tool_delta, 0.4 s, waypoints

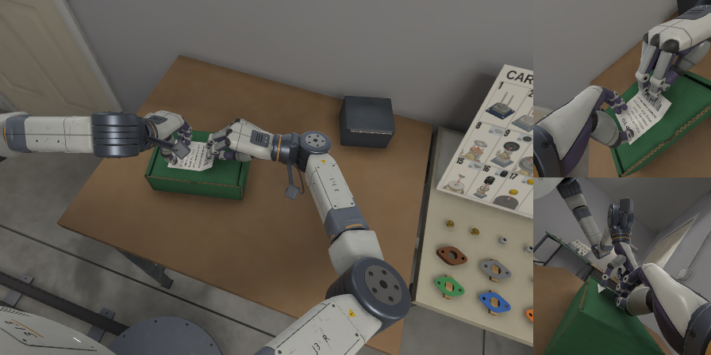R -111 622 413, -79 59 13, -59 -80 7, 0, tips 14 41 124, 24 51 125, 6 51 125, -10 43 56, -22 42 51. L -192 627 426, 1 100 4, -29 4 -96, 39, tips 15 -20 124, 24 -74 126, 6 -74 125, -10 -40 66, -22 -39 60. Camera 1513, 1 87 49, 100 -1 0

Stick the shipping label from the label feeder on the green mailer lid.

R500500500500500500500t501514494i498494497m500493496r500500500l501499501 L528495498500500500499t500500500i500500500m500500500r500500500l500500500
